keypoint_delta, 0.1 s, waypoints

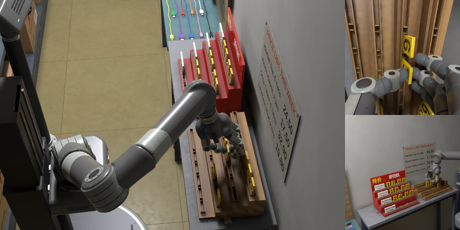R 143 1336 1078, 31 95 3, 95 -31 8, 2, tips 0 -2 170, 30 31 178, 0 23 180, -30 30 178. Camera 1448, -2 73 68, 100 2 0

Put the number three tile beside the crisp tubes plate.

R500492500504498500495501500t500501500i500500500m500497499r500500500
